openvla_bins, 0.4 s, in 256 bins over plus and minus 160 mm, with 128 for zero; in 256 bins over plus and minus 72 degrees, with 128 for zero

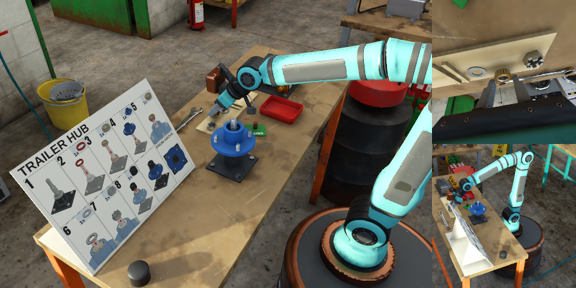R -5 -119 1273, -53 42 73, -47 58 -67, 36. Base. Camera 1644, -1 -76 -65

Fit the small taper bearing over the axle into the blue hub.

138 113 57 128 120 120 0 128 128 128
